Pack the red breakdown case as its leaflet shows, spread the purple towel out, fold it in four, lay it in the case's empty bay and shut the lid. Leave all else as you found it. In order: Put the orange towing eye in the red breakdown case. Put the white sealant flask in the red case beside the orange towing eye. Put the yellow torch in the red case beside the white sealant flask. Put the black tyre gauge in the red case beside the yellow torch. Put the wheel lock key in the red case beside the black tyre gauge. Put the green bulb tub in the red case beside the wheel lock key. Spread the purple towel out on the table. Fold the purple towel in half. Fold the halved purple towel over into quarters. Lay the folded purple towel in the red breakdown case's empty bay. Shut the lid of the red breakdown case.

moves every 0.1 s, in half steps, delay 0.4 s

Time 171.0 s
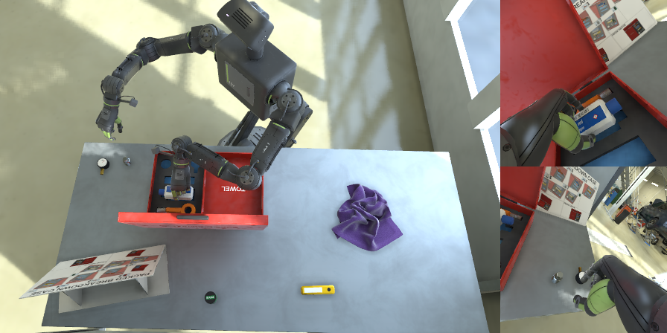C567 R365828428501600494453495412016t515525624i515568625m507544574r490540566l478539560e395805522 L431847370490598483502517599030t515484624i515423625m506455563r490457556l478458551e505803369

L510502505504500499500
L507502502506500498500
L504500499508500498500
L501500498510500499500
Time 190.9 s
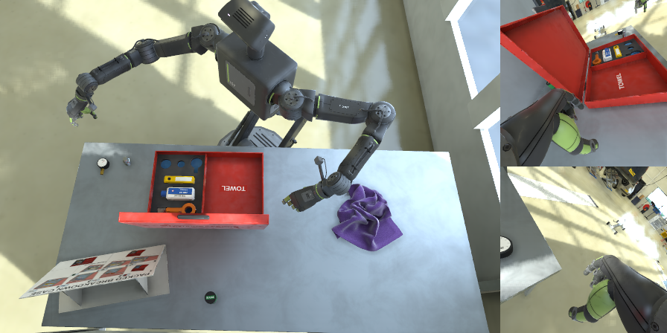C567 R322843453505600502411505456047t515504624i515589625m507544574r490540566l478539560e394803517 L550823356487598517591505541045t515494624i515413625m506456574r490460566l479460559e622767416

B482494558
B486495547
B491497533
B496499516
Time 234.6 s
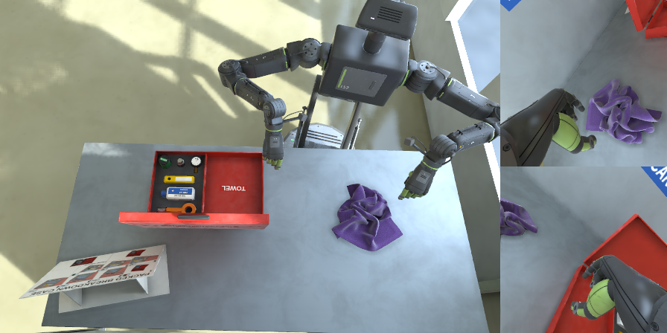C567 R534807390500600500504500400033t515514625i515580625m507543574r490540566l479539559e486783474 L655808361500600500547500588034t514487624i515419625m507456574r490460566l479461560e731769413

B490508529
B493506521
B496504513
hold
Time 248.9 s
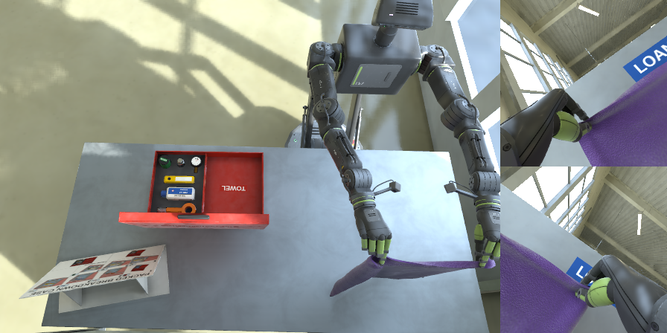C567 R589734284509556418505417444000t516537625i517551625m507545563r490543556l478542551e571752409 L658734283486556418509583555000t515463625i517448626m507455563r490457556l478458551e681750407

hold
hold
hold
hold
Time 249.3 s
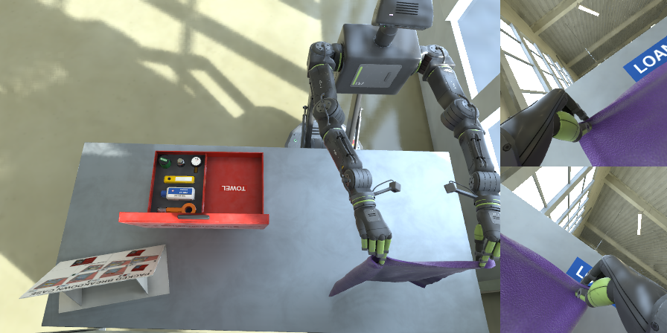C567 R589734284509556418505417444000t516537625i517551625m507545563r490543556l478542551e571752409 L658734283486556418509583555000t515463625i517448626m507455563r490457556l478458551e681750407

hold
hold
hold
hold
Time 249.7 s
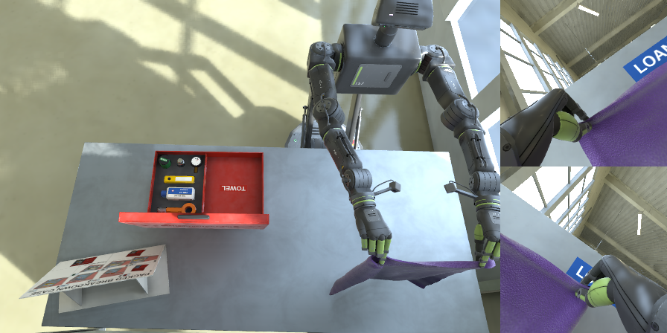C567 R589734284509556418505417444000t516537625i517551625m507545563r490543556l478542551e571752409 L658734283486556418509583555000t515463625i517448626m507455563r490457556l478458551e681750407

hold
hold
hold
hold
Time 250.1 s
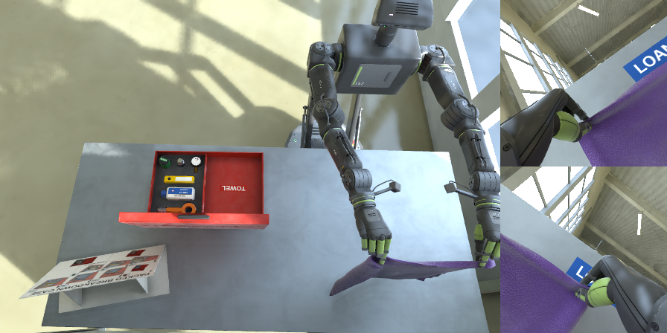C567 R589734284509556418505417444000t516537625i517551625m507545563r490543556l478542551e571752409 L658734283486556418509583555000t515463625i517448626m507455563r490457556l478458551e681750407

hold
hold
hold
hold
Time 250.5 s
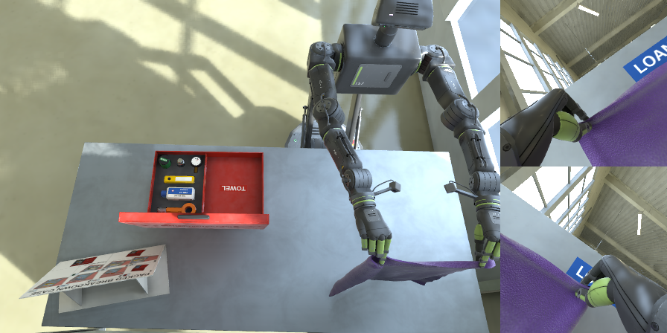C567 R589734284509556418505417444000t516537625i517551625m507545563r490543556l478542551e571752409 L658734283486556418509583555000t515463625i517448626m507455563r490457556l478458551e681750407

hold
hold
hold
hold
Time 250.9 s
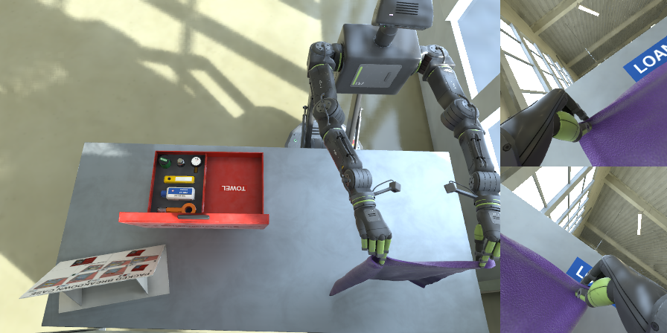C567 R589734284509556418505417444000t516537625i517551625m507545563r490543556l478542551e571752409 L658734283486556418509583555000t515463625i517448626m507455563r490457556l478458551e681750407

hold
R499508517502498501500 L503506518501502498500
R499520525504498501500 L503520526506502498500e577508501
R501532533506496500500 L505534532508502498500
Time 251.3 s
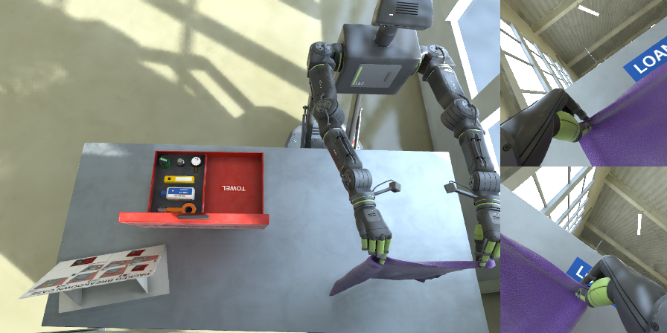C567 R589734284509556418505417444000t516537625i517551625m507545563r490543556l478542551e571752409 L658734283486556418509583555000t515463625i517448626m507455563r490457556l478458551e681750407

R501540539509494502500e435538504 L505542540510504497500
R499550546511494503500 L505550546512506499500
R500554550513494502500 L504554551512508499500
R500558552515494502500 L505558553513508496500
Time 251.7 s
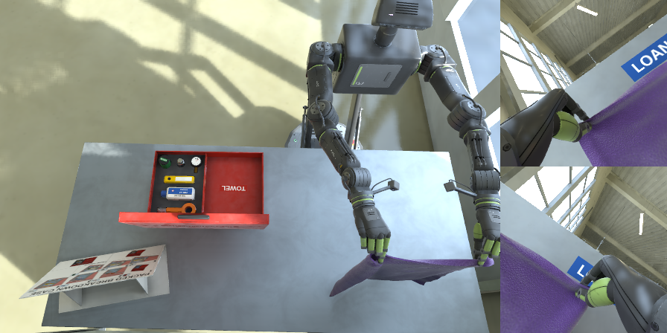C567 R589736286510558419506418443000t516537625i517551625m507545563r490543556l478542551e565756408 L658736284485557419510582556000t515463625i517448626m507455563r490457556l478458551e690750407

R499562554516494504500 L506564557515510496500
R499568561518494503500 L503568562519512494500
R499574567521492500500 L503574568521512494500
R498576571523492500500 L504576572521512494500e553512526
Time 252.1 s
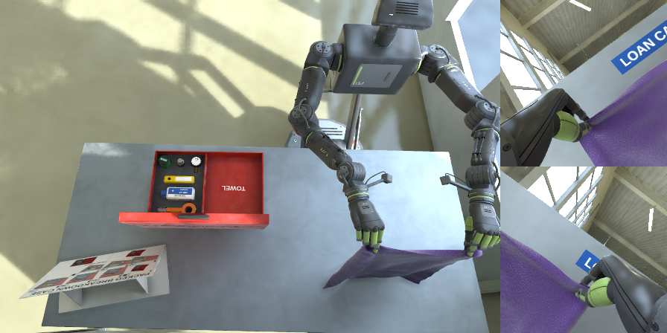C567 R590747295512563424509423437000t516537625i517551625m507545563r490543556l478542551e551765410 L659746293483563425514577562000t516463625i517448626m507455563r490457556l478458551e707755409

R498578571521494502500 L504576572521514494500
R500578571521494502500e458524527 L504576572521514494500
R499578569523494502500 L504580572521514494500
R497578570523494502500 L504578572521514494500
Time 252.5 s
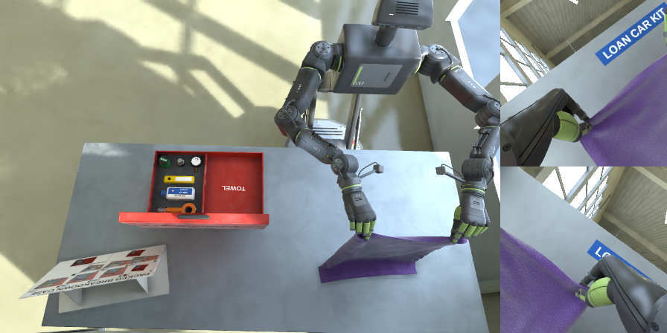C567 R590762308515572433513431429000t516537625i517551625m507545563r490543556l478542551e539774415 L659762305481573434522568570000t516463625i517448626m507455563r490457556l478458551e720760413

R498580571523492502500 L504578572521514494500
R498578571521492500500 L504578572521514494500
R498578571521494502500 L504578572521514494500e525510522
R499578569523494502500e471516529 L504578570521512494500
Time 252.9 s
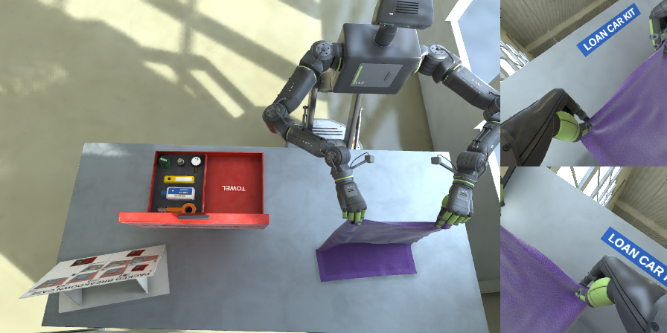C567 R591779323517582445517443420000t516538625i517551625m507545563r490543556l478542551e529780421 L660779321478582448532557576000t516463625i517448626m507455563r490457556l478458551e731763419

R500580571523494502500 L504578572521512492500
R498578571521494502500 L504578572521514492500
R498582571523494502500 L504580572521514494500
R497580570523494502500 L504580572521514494500
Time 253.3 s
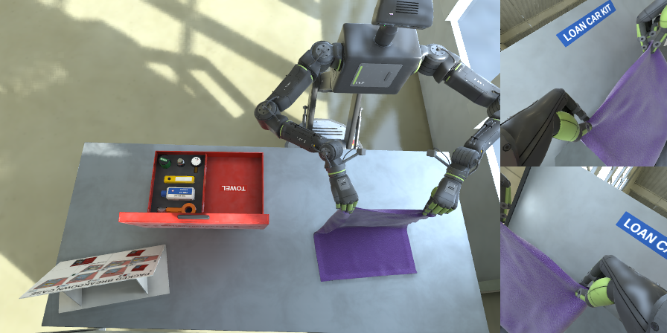C567 R591796338519589459521455413000t516538625i517551625m507545563r490543556l478542551e522786428 L660796336477590463542544579000t516463625i517448626m507455563r490457556l478458551e738766425

R497578570521494502500 L504578572521514494500
R497578570521492502500 L504576570521514494500
R498576571521492502500 L504574570519514493500e510512512
R497568570519494501500 L504568570517514493500e510508512
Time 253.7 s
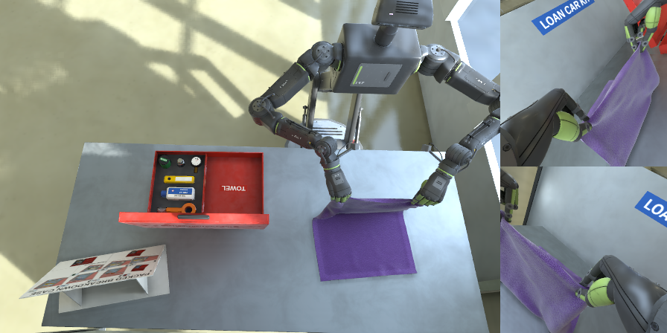C567 R592813353521595475526470408000t516538625i517551626m507545563r490543556l478542551e517790435 L661813351479595478552530580000t516463625i517448626m507455563r490457556l478458551e743770429

R497560568517494501500 L504560570515514496500
R499554567517492501500e486502523 L505552567513516496500
R497544563515492502500 L504544563512516497500
R496538559513492501500 L505540561510516497500
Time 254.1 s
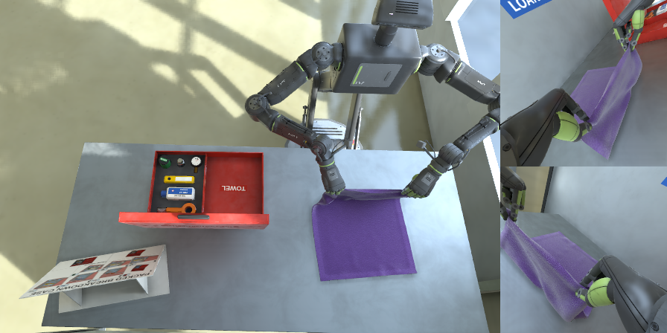C567 R592830368521597490531484406000t516538625i517551626m507545563r490543556l478542551e513794442 L661830366482598494561516578000t516462625i517448626m507455563r490457556l478458551e745774432

R496536557511492501500 L505536559508514498500
R496534557511492501500 L505532559506514498500
R497530555511492501500 L504530557506514498500
R497530555511492501500 L504530557505514496500
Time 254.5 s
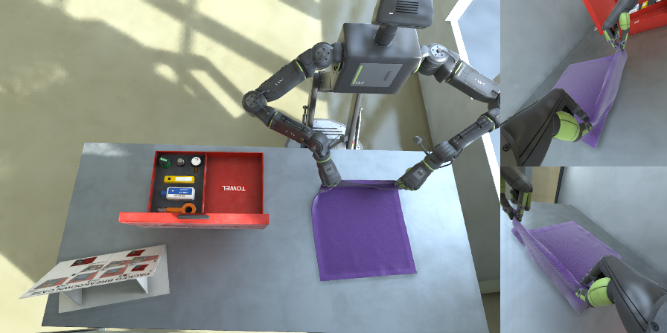C567 R593842382522598502536494407000t516538625i517551626m507545563r490543556l478542551e510796447 L662842380484599505570507571000t516462625i517448626m507455563r490457556l478458551e747776435

R495532556511492501500 L504532557505514496500
R497530553509492502500 L505530555506514498500
R497526547509494502500 L506524548506512498500
R495518535507496502500t504533483i507467481 L504518534506510498500t503467484i506533482m500500501r500500501
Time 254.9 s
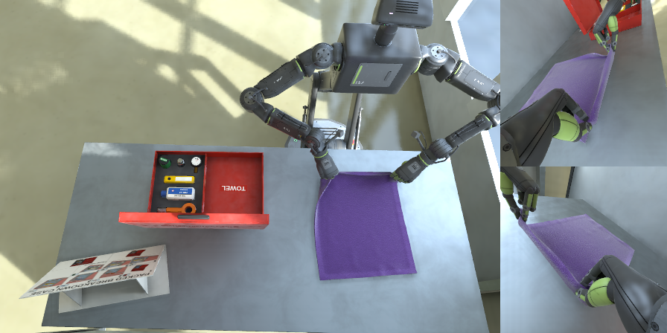C567 R593849394522597511541501409000t516538625i517552626m507545563r490543556l478542551e508797452 L662849392486598511577504564000t516462625i517448626m507455563r490457556l478458551e749779439

R495508518t501516492i503485492m500499504r500498503l501499503 L503508518t502484493i503515493m500501505r500501502l500501501
R494502508t499493499i499509500m500498508r500497508 L504502507t500506499i499491499m500502508r500502506l501502505
Rt499483500i498523501m500499507r500498506l501498507 Lt499516500i497479500m500503509r500503507l501502507
Rt499482500i498520499m500500506 Lt497518500i496481498m500500507r500501507l501501506
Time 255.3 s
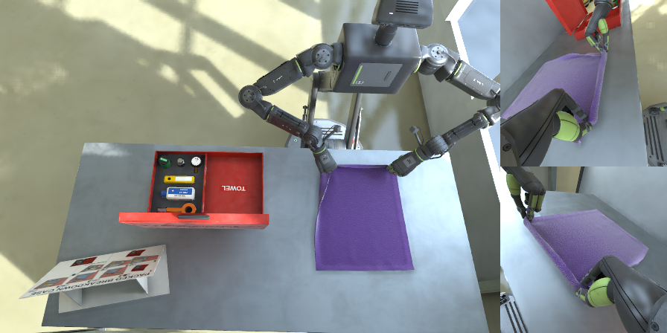C567 R594855405521596518546507411000t516538625i517552626m507545563r490543556l478542551e506798456 L662855403488598516582501557000t516462625i517448626m507455563r490457556l478458551e751781441

Rt499486500i499514499m499501505r500500502 Lt498514500i496486498
Rt500496500i500503499m500500502r500500502l500500502 L499498504t499505500i498497499r500500502l500500502
Ri500499500m500500502r500500502 Lt500500501i499501501r500500502
R498490499t500493500i500506500r500500502 L502490501t500507500i501494501r500500501
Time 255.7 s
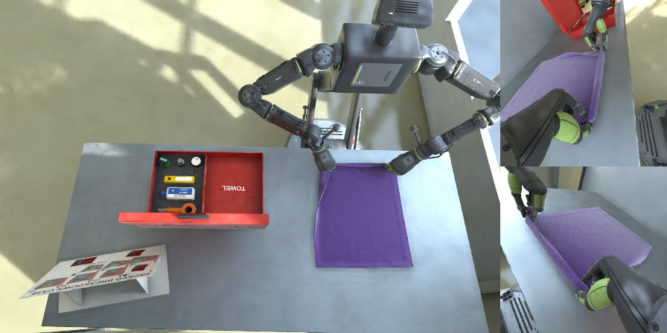C567 R593856407520596519546508412004t516533624i516561626m507543570r490540562l479540555e506798456 L663856405489598517584500555004t517467624i517439626m507457570r490459561l479460556e751781441

R490474493t500493500 L511474495t500507500
R482454487 L518454484
R473436479498500499500 L524436476i500498500e510468512
R469426472495500497500 L529426471
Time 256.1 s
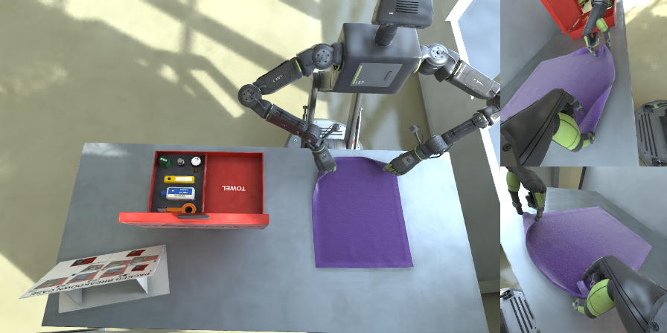C567 R593856407520596520546508412023t515520624i515573625m506543573r490540565l479539559e506798457 L663856405489598517584500555024t515480624i514426625m507456574r490460565l479461559e751781441

R469420465493500496500 L529420463
R473426464491498496500 L524426462
R479442471493500496500 L518442470
R488462481495500497500 L511464482
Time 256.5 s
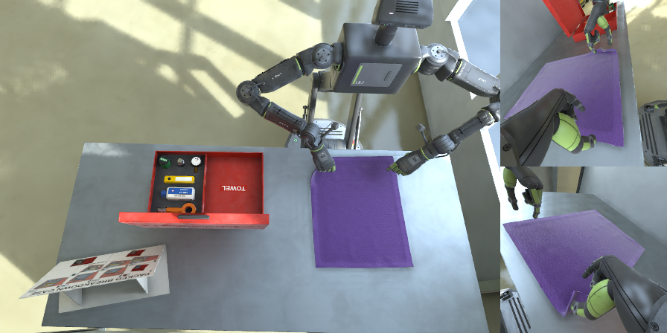C567 R589848404521596519546508412032t515514624i515580625m506543574r490540566l479539559e504793457 L667847401489598517584500555033t515486624i515420625m507456574r490460566l479461560e753777444

R496482493498500499500 L504484493
hold
hold
hold
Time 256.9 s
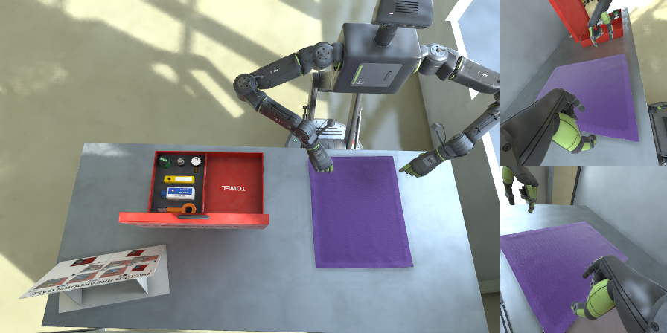C567 R583832396523596514547501412033t515514624i515580625m506543574r490540566l479539559e501786459 L672832393489598518584500555034t515487624i515420625m507456574r490460566l479461560e754772445

hold
B503500500
B512499499
B526498498
B538497497
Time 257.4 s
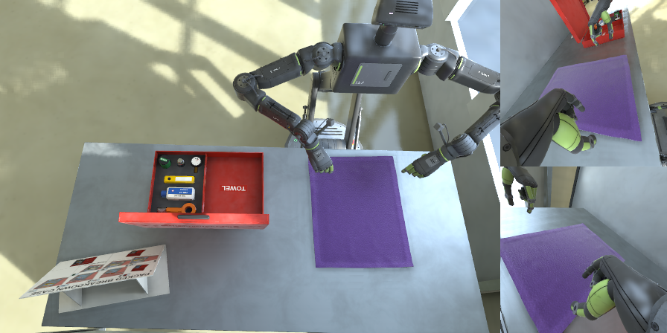C567 R583830395524596513547500412033t515514624i515580625m506543574r490540566l479539559e501786459 L672830392489598518584500555034t515487624i515420625m507456574r490460566l479461560e754772445

B544497497
B545497497
R499498502 B540497498
B530498498
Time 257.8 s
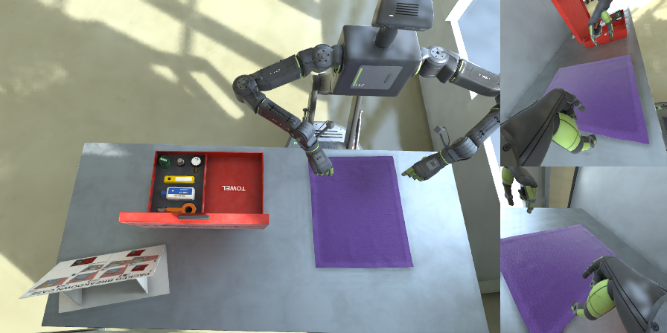C567 R582830389524596512546499411033t515514624i515580625m506543574r490540566l479539559e501786454 L672830386489598517584500555034t515487624i515420625m507456574r490460566l479461560e753772439

B516499499
hold
L501494510
hold
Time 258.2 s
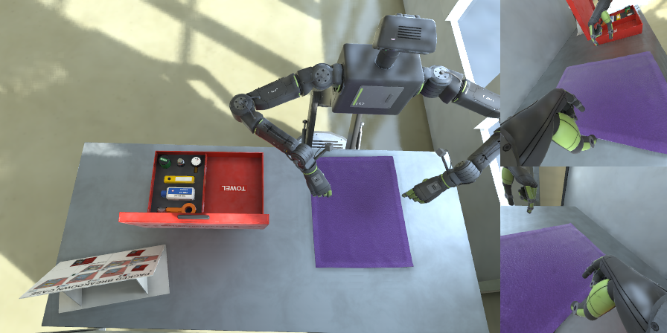C567 R579831368524596513546501411033t515514624i515580625m506543574r490540566l479539559e498786437 L669831364489598518584499554034t515487624i515420625m507456574r490460566l479461560e751772419

hold
hold
hold
hold
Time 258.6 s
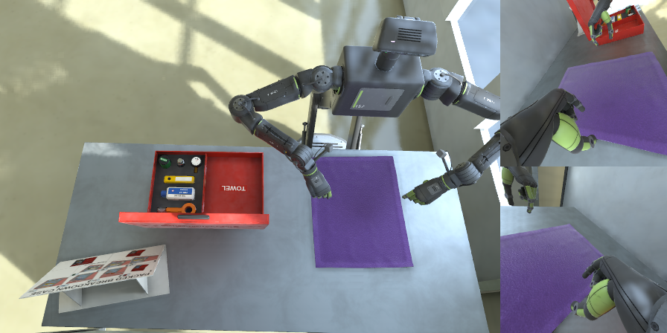C567 R579830369524596512546500411033t515514624i515580625m506543574r490540566l479539559e498785434 L668830365489598517584500554034t515487624i515420625m507456574r490460566l479461560e751772416

hold
hold
hold
R501502483501504502500t500499500i500501500 L497502484499492498500t500501500i500499500
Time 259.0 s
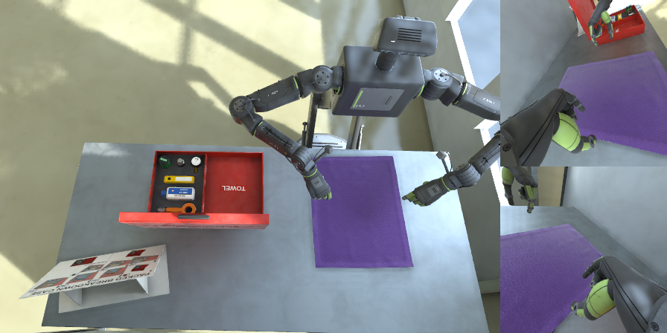C567 R579831367524596513546500411033t515514624i515580625m506543574r490540566l479539559e498786433 L668831363489598518584500554034t515487624i515420625m507456574r490460566l479461560e750772415

R502506462499508504500 L496506464499484496500
R503510437498512507500 L497510440496474495500
R505514415496518509500 L494514421496464493500
R505516401495522512500 L492516407493458492500
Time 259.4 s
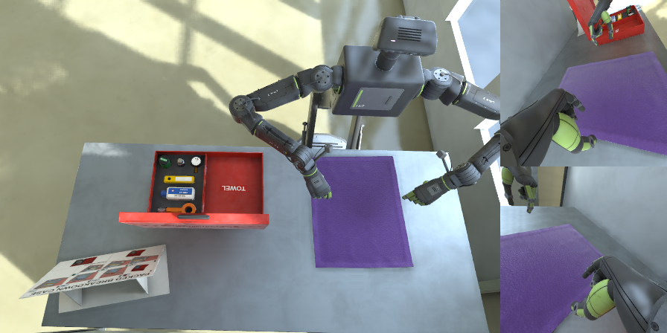C567 R578830367524596512545500411033t515514624i515580625m506543574r490540566l479539559e498786433 L668830363489598518584500554034t515487624i515420625m507456574r490460566l479461560e751772415

R504516393496522514500 L491516396493454492500e453494439
R504518391496522514500 L492516394493452492500e446492436
R505518388496524514500 L492518392493450490500
R506518390496524514500 L490518393493450490500
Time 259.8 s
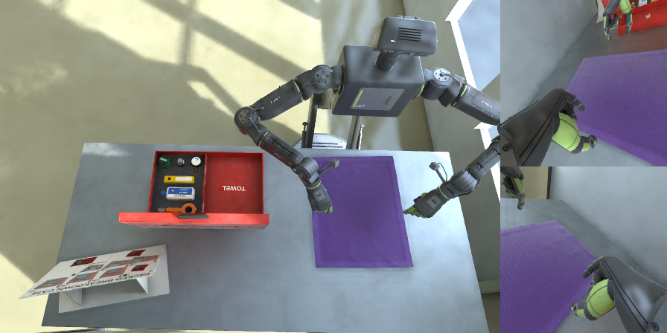C567 R579834351519598509535501406034t515513624i515581625m506543574r490540566l479539559e503790423 L667833348490599513570497572035t515487624i515419625m507456574r490460566l479461560e746772409

R506516392496524514500e576500432 L490518395493452490500
R503516397496522514500e580494437 L493516402493454490500
R502514408493520512500e580498446 L492514415493458492500
R503510430495516510500e566496460 L494508435494468493500
